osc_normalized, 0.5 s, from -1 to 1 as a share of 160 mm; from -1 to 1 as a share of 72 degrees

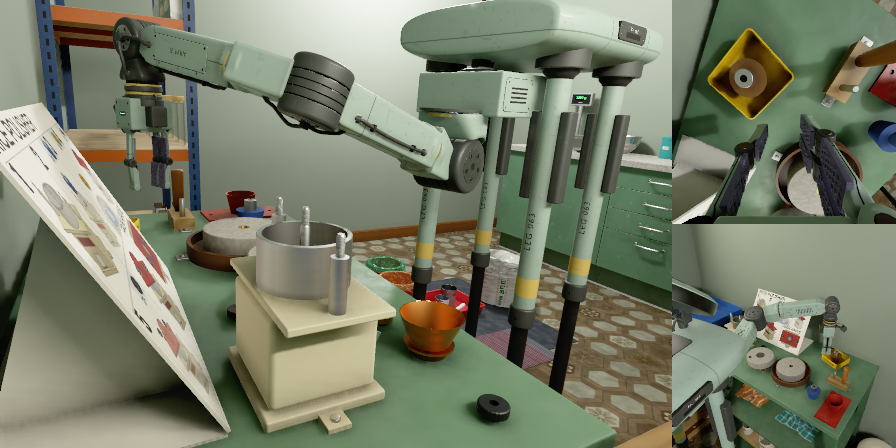R 725 -302 977, 1 -1 -100, -96 -30 -1, 40. Base. Camera 965 590 1135, -60 -76 -26, -79 61 5

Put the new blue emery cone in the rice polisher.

[-0.697, 0.045, 0.006, -0.001, -0.004, -0.286, 0.33, 0.000, 0.000, 0.000]
